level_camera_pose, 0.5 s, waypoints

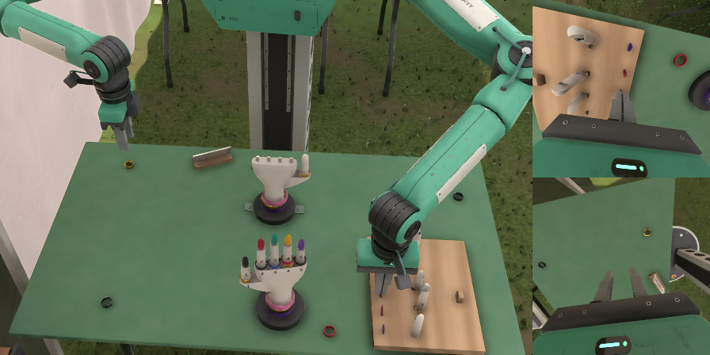R -309 916 1016, 1 100 1, 8 -1 100, 31. L 220 1043 720, 1 100 0, -100 1 6, 1. Base. Camera 1094, 0 71 70, 100 1 0
R423729504501600501508499600031 L555761430501600500400501506001 B500500500

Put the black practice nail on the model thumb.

R422729504501600501506499600031 L554751431501600500400501506000
